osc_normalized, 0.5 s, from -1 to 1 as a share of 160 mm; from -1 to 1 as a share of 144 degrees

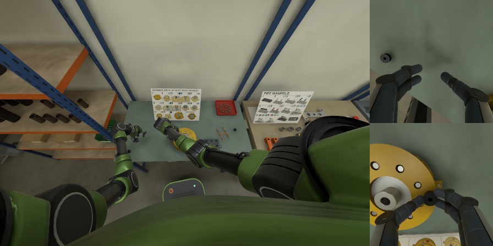R 503 3 907, 1 1 -100, 14 99 1, 16, tips 0 -21 143, 12 13 146, -12 12 146. L 542 265 919, 0 0 -100, 45 -89 0, 35, tips 0 26 145, 12 -25 147, -12 -26 147. Base. Head -11 60. Camera 100 -10 1827, 49 -9 -87, -19 -98 0

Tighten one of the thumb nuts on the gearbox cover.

[0.005, -0.005, -0.002, -0.001, -0.001, -0.444, 0.97, 0.000, 0.000, 0.000, 0.000, 0.000, 0.000, 0.000, 0.000, 0.000, 0.000, 0.000, 0.000, 0.000, 0.000, 0.000, 0.46, 0.000, 0.000, 0.000, 0.000, 0.000, 0.000, 0.000, 0.000, 0.000, 0.000, 0.000, 0.000, 0.000, 0.000]
